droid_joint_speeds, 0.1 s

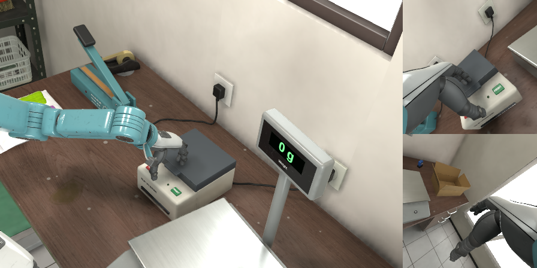R joints 121 13 -83 103 79 -97 89, 449 10 428, 0 0 -100, 100 0 0, 96, tips 15 -12 123, 21 106 124, 4 106 125. L joints -5 41 26 114 11 -94 59, 358 574 126, 1 2 -100, -35 -94 -2, 74, tips 15 -2 124, 21 -91 126, 4 -91 125. Torso joints 313. Camera 771 -192 1016, -30 69 -66, 89 46 8

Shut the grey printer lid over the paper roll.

[0.01, 0.00, 0.01, 0.01, 0.00, -0.01, 0.01, 0.00, 0.000, 0.000, 0.000, 0.000, 0.000, 0.000, 0.000, 0.000, 0.000, -0.03, -0.01, 0.01, 0.01, 0.00, 0.01, 0.00, 0.24, 0.000, 0.000, 0.000, 0.000, 0.000, 0.000, 0.000, 0.000, 0.000, -0.001]
